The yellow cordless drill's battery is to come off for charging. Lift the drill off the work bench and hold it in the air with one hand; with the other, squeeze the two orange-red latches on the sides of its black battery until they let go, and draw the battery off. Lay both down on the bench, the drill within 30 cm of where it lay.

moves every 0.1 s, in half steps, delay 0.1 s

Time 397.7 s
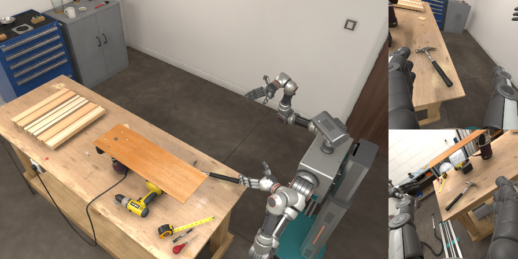C544 R593782614424520438448539576126t500425645i523574647m500574647r477574647e661852661 L577805497448525582581483556126t500576645i523426647m500426647r477426647e585865419

hold
R500496500 L500498500
R500490500e500490500 L500490500e500490500
R500480500e500480500 L500478500e500480500
R500470500e502470500 L500470500e500470502
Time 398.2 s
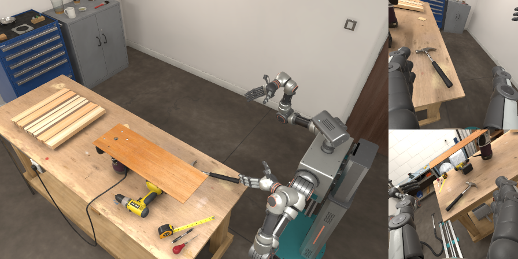C544 R593780614424520438448539576126t500425645i523574647m500574647r477574647e661851661 L577803497448525582581483556126t500576645i523426647m500426647r477426647e585864419

R500462500e500462500 L500462500e500462500
R500452500e498454500 L500454500e497450497
R500450500e496452501 L500452500e497448495
R500458500e498458500 L500456500e500456498
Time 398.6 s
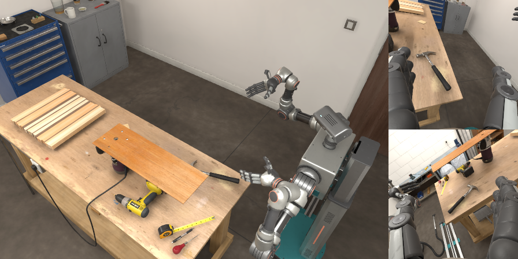C544 R593770614424520438448538576126t500425645i523574647m500574647r477574647e661842661 L577794497448525582581483557126t500576645i523426647m500426647r477426647e585855418

R500462500e502462500 L500460500e500462502
R500458500e500458502 L500458500e500458500
R500460500e500460500 L500460500e500460500
R500460500e500460500 L500460500e500460500
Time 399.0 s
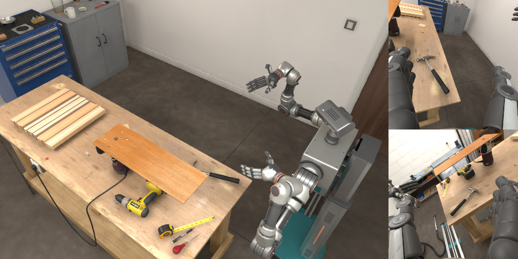C544 R593761614424520438448538576126t500425645i523574647m500574647r477574647e661833661 L577784497448525582581483556126t500576645i523426647m500426647r477426647e585845418

R500462500e500462500 L500462500e500462502
R500460500e500460500 L500460500e500462500
R500458500e500458500 L500458500e500458500
R500458500e500458500 L500458500e500458500
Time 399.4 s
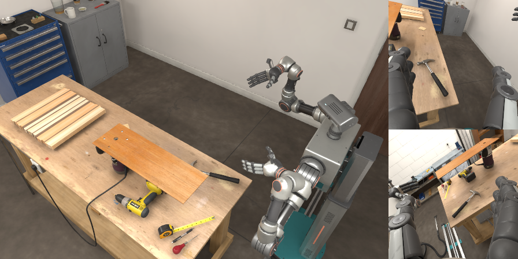C544 R593752614424520438448538576126t500425645i523574647m500574647r477574647e661824661 L577775497448525582581483556126t500576645i523426647m500426647r477426647e585836418

R500458500e500460500 L502460500e500460500
R500462500e502462500 L500464500e500464502
R500464500e502464500 L500464500e500464502
R500462500e500462500 L500460500e500460500
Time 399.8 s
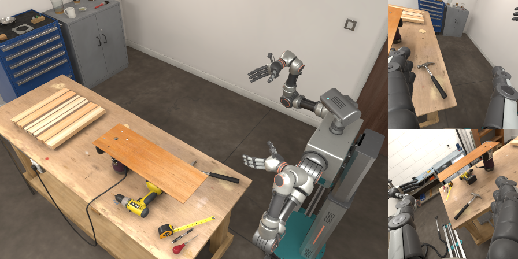C544 R593743614424520438448538576126t500425645i523574647m500574647r477574647e661814661 L577766497448525582581483556126t500576645i523426647m500426647r477426647e585827418

R500460500e500460500 L500458500e500458498
R500460500e500462500 L500462500e500462500
R500462500e500462500 L500464500e500464502
R500462500e500462500 L500462500e500464502
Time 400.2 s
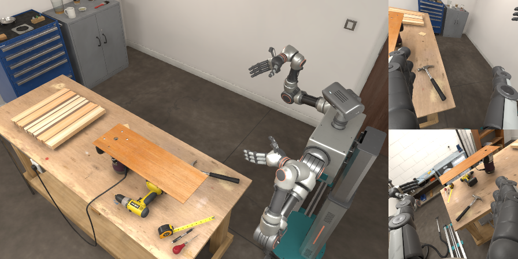C544 R593734614424520438448538576126t500425645i523574647m500574647r477574647e661806661 L577758497448525582581483556126t500576645i523426647m500426647r477426647e585818418

R500466500e502466500 L500466500e503468503
R500476500e504474499 L500474500e506480507
R500486500 L500486500e503488505
hold
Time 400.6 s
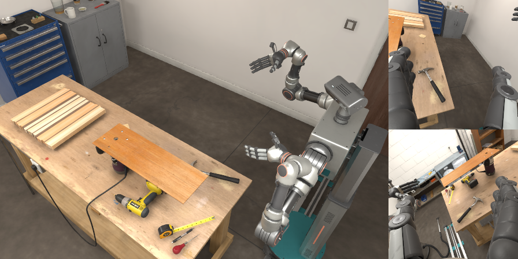C544 R593728614424520438448538576126t500425645i523574647m500574647r477574647e662798661 L577751497448525582581483556126t500576645i523426647m500426647r477426647e585811419

hold
hold
L500498500
hold
hold
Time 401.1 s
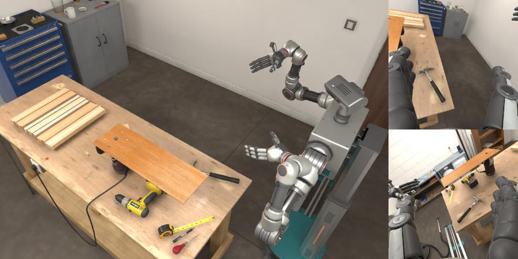C544 R593727614424520438448538576126t500425645i523574647m500574647r477574647e662798661 L577751497448525582581483556126t500576645i523426647m500426647r477426647e585811419

R496496501500500502500
R488492501504500507500
R480486500507502515500e498496500
R471480500511504522500e498494500
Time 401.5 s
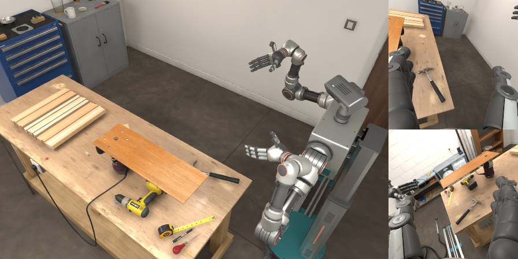C544 R591726614423518438446535577126t500425645i523574647m500574647r477574647e661798660 L577751497448525582581483556126t500576645i523426647m500426647r477426647e585811419

R464474502514506528500e496492499
R454468504518508535500e494488499
R448464504524510542500e494490499
R444460504531512548500e491488498
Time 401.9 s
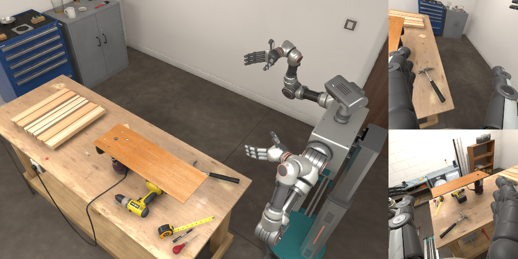C544 R581718615417505445445507583126t500425645i523574647m500574647r477574647e660795661 L577751497448525582581483557126t500576645i523426647m500426647r477426647e585811419

R440456505538516553500e489484496
R441452503546520559500e488488494
R444450498556524565500e488486494
R447452491565528570500e489484496
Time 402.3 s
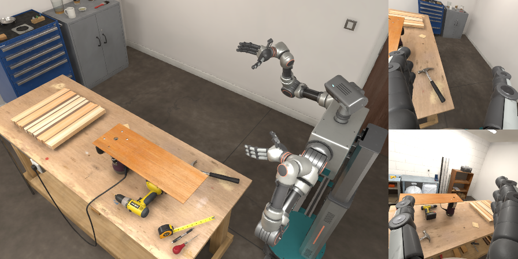C544 R567708616412485455466455582126t500425645i523574647m500574647r477574647e657791660 L577751497448525582581483557126t500576645i523426647m500426647r477426647e585811419

R453454482571530572500e489484496
R461458472581532576500e488484494
R472464459588534581500e488482494
R489466451591538586500e491484496
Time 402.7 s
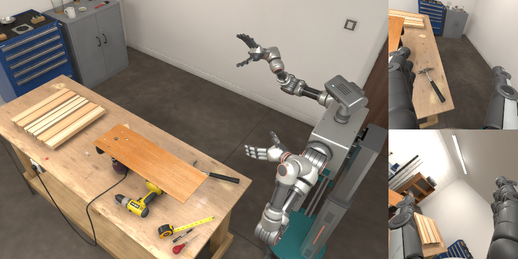C544 R559699611416464459514413548126t500425645i523574647m500574647r477574647e656787660 L577751497448525582581483557126t500576645i523426647m500426647r477426647e585810419

R518456463586538591500
R548452477580532593500
R566466473578526591500
R566492446583520588500e511474514
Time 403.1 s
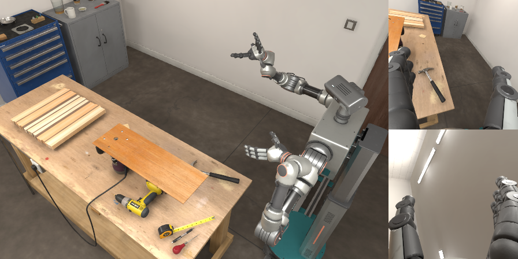C544 R566689603437442448574436481126t500425645i523574647m500574647r477574647e655783660 L577751497448525582581483556126t500576645i523426647m500426647r477426647e585811419

R556516401594512583500e499448506
R543544373602504582500e495420503
R536572379603496577500e498404500
R532592407602490571500e502404498
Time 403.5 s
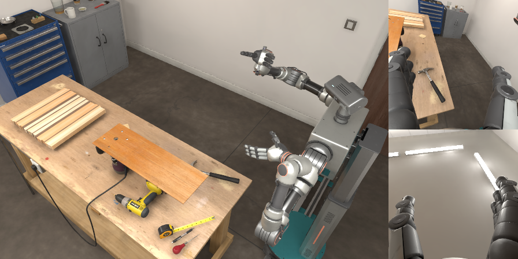C544 R578698578468467411587527459126t500425645i523574647m500574647r477574647e656768662 L577751497448525582581483556126t500576645i523426647m500426647r477426647e585810419

R530606442599482566500e505406495
R527614475593476557500e508410492
R524610505587474548500e512414491
R519602531581472539500e514420489
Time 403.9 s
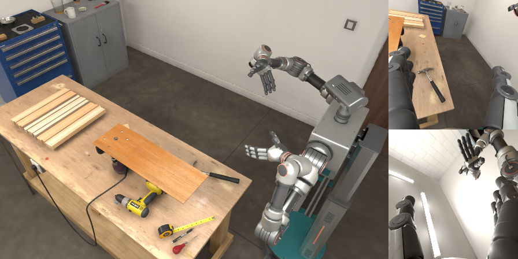C544 R584721570485518403567574503126t500425645i523574647m500574647r477574647e657754662 L577751497448525582581483556126t500576645i523426647m500426647r477426647e585811419

R520588551574470529500e515426486
R522572563568472520500e513436485
R522556569558474514500e513442485
R522540571551476507500e515448486
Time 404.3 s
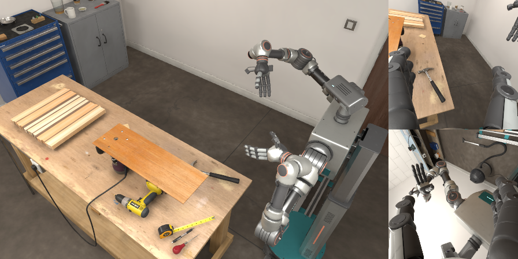C544 R590742584497567426543568560126t500425645i523574647m500574647r477574647e662736659 L577751497448525582581483556126t500576645i523426647m500426647r477426647e585811419

R523528565542480503500e514458489
R520518555533484501500e510464490
R516510546526488498500e508472490
R511506532518492498500e504480491
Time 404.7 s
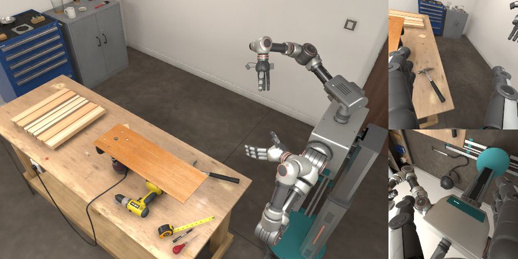C544 R594747596504583444534552579126t500425645i523574647m500574647r477574647e664730658 L577751497448525582581483556126t500576645i523426647m500426647r477426647e585811419

R506504519512494497500
hold
hold
hold
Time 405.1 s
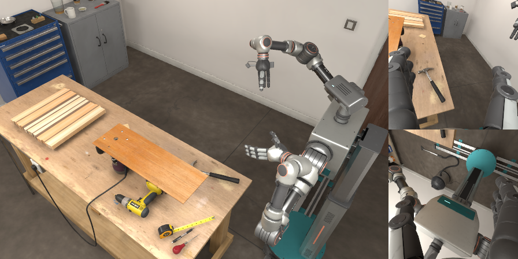C544 R595747600507587450532545583126t500425645i523574647m500574647r477574647e665727656 L577751497448525582581483556126t500576645i523426647m500426647r477426647e585810419

hold
B500501500
B500505499
B500511498
B500518496
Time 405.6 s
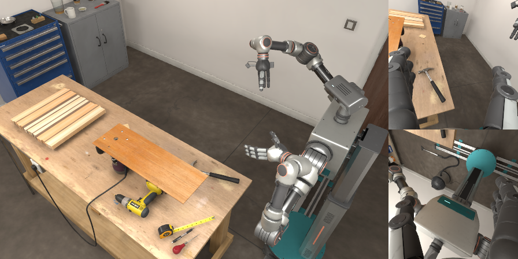C544 R595747599506586450532546583126t500425645i523574647m500574647r477574647e664727654 L576750496448525582581484556126t500576645i523426647m500426647r477426647e583811417

R497500495 B500525495
B500531494
B500536492
B500542491
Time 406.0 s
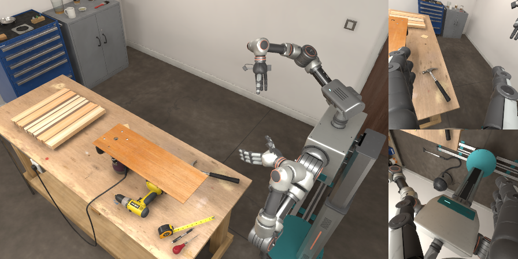C544 R589747591506586450533546583126t500425645i523574647m500574647r477574647e660727648 L569751488449525583582483555126t500576645i523426647m500426647r477426647e577810412

B499547490
B499552490
B499556489
B497560488
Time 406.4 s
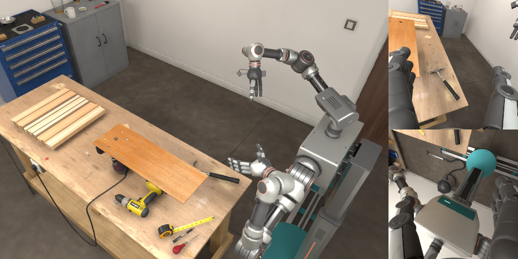C544 R577747575504586450536546581126t500425645i523574647m500574647r477574647e649727627 L553751473452525584584484552126t500576645i523426647m500426647r477426647e557810394

B497563487
B497566486
B495568486
B494569485
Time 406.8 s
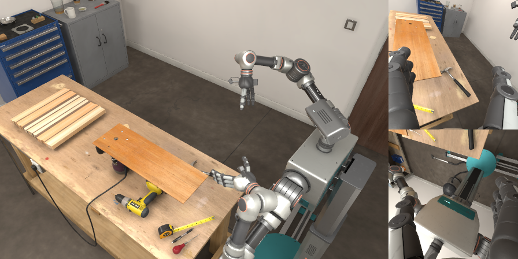C544 R565747557502586450539546580126t500425645i523574647m500574647r477574647e640727610 L537751456456525586586483549126t500576645i523426647m500426647r477426647e541810380

B494570485
B493570485
B492570486
B492569486
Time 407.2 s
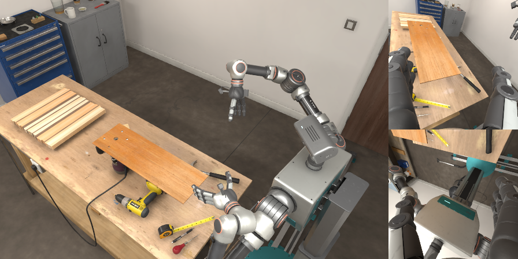C544 R548747533499586450543545578126t500425645i523574647m500574647r477574647e625727579 L515751433460525588588483544126t500576645i523426647m500426647r477426647e512810355

B491567486
B490564486
B490561487
B491558488
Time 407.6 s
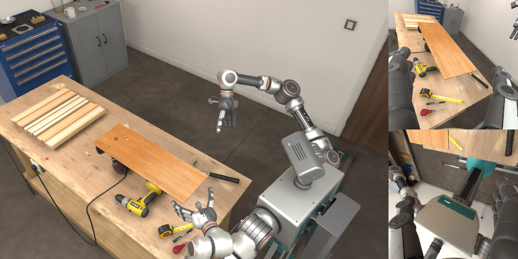C544 R536747515498587450546545576126t500425645i523574647m500574647r477574647e616727561 L499751417464525590590483541126t500576645i523426647m500426647r477426647e496810341

B491555488
B490551489
B490546490
B492540491
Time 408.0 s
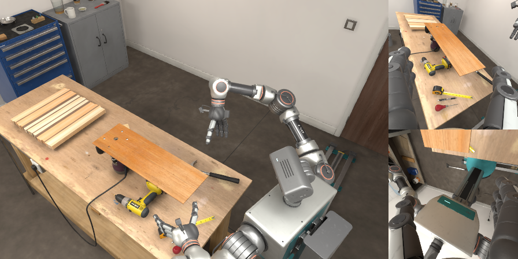C544 R524747498496587450549545575126t500425645i523574647m500574647r477574647e606727541 L484751402467525591591483538126t500576645i523426647m500426647r477426647e478811325

B493535493
B493530494
B495524495
B496518496
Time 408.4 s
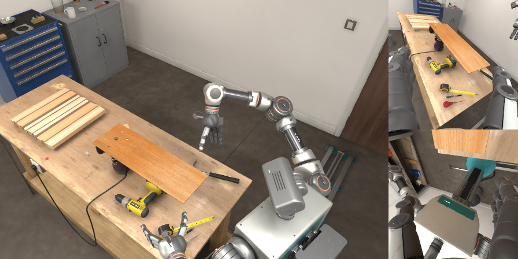C544 R517747488495587450550545573126t500425645i523574647m500574647r477574647e599727527 L475751392469525592592483536126t500576645i523426647m500426647r477426647e466811315

B497511497
B499505499
hold
hold
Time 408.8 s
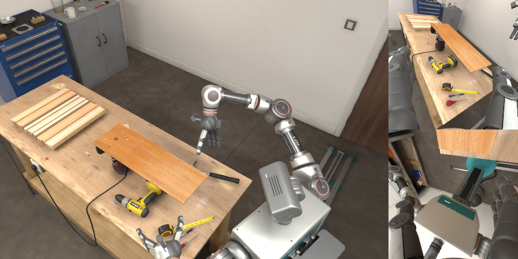C544 R516747485494587450551545573126t500425645i523574647m500574647r477574647e596727523 L473751389469525592592483535126t500576645i523426647m500426647r477426647e462811312

hold
hold
hold
hold
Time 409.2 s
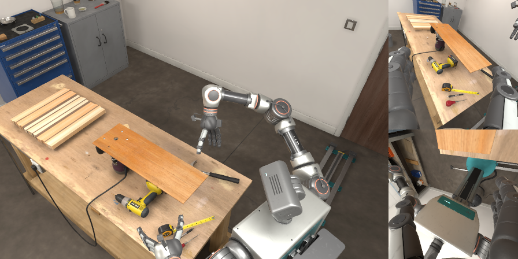C544 R516747485494587450551545573126t500425645i523574647m500574647r477574647e597727523 L473751389469525592592483535126t500576645i523426647m500426647r477426647e462811312

hold
hold
Ri500503499r500503499
Ri500511495r500511495
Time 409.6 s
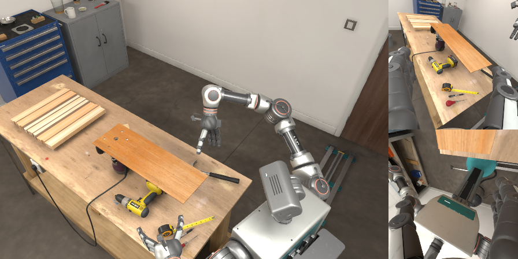C544 R516747485494586450551545573126t500425645i523574647m500574647r477574647e597727523 L473751389469525592592483535126t500576645i523426647m500426647r477426647e462811312

Ri500514493r500514493
Ri500518490r500518490
Ri500517489r500517489
Ri500513491r500513491
